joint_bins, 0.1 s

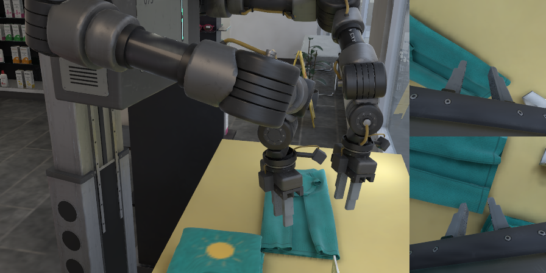R joints 80 4 -108 102 -71 -19 -37, 430 -25 885, 10 6 -99, 68 -73 2, 36. L joints 91 7 -127 79 -53 12 24, 539 109 883, -8 -4 -100, 64 -77 -2, 40. Torso joints 828. Base. Camera 655 -889 1432, -40 83 -38, 90 43 0

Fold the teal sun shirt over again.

130 127 125 132 130 126 147 83 126 125 132 123 124 129 113 92 128 128 128 128
